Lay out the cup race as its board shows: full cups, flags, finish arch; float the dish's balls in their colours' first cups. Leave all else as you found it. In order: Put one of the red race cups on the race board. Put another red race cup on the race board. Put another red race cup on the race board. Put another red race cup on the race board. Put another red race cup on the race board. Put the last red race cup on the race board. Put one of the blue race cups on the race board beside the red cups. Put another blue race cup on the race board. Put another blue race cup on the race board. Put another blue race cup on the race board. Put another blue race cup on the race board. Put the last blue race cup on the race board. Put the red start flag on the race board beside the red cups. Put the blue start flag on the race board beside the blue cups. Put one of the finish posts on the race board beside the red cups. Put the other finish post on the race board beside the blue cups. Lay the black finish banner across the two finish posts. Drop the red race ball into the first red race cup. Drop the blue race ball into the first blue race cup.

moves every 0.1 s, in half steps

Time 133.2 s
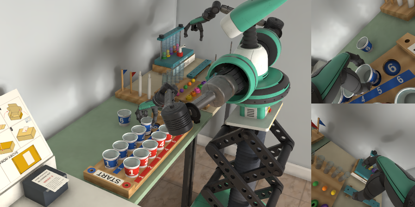C529 R560672764496600503414495550082t515499624i524595625m506595626r490541566l478539560e663645730 L495728616495600494586502450047t515485624i524422625m507422626r490457556l478458551e522665521

L502520500
L502518500
L500510498
hold
hold
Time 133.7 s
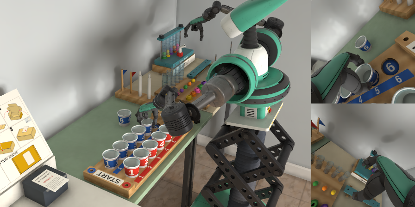C529 R561672764496600503414495550082t515499624i524595625m506595626r490541566l478539560e663645730 L496730616494600494586502450047t516484624i524422625m507423626r490457556l478458551e522667521

L498496496t500489499m499506499
L498488496
L500482498
L500480500
L500484502
